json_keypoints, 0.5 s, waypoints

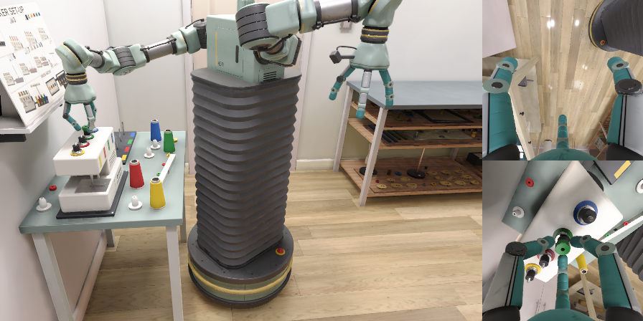R 609 -143 253, 0 0 -100, -90 43 0, 30, tips 0 -23 147, 20 11 147, -20 12 146. L 164 587 440, 0 0 -100, 0 -100 0, 142, tips 0 82 147, 71 -41 147, -71 -41 147. Base. Camera 956 997 698, -61 -65 -46, -74 67 3
{"right": {"points": [609.5, -143.3, 373.4, 632.1, -154.1, 253.4, 586.7, -132.7, 253.4], "thumb": [0.0, -23.3, 146.6], "index": [19.6, 11.4, 146.7], "middle": [-20.0, 11.8, 146.4]}, "left": {"points": [164.1, 587.6, 559.7, 163.9, 506.3, 439.9, 163.9, 668.4, 439.5], "thumb": [0.0, 82.0, 146.6], "index": [71.1, -41.1, 146.5], "middle": [-71.1, -41.0, 146.5]}, "base": [0.0, 0.0, 0.000]}

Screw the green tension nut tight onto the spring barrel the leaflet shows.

{"right": {"points": [608.5, -144.4, 373.8, 619.9, -151.4, 253.8, 597.5, -137.2, 253.8], "thumb": [0.0, -14.6, 145.8], "index": [10.5, 6.1, 145.5], "middle": [-12.6, 7.0, 145.5]}, "left": {"points": [164.0, 587.5, 559.7, 163.7, 506.2, 439.9, 163.7, 668.3, 439.6]}, "base": [0.0, 0.2, 0.000]}
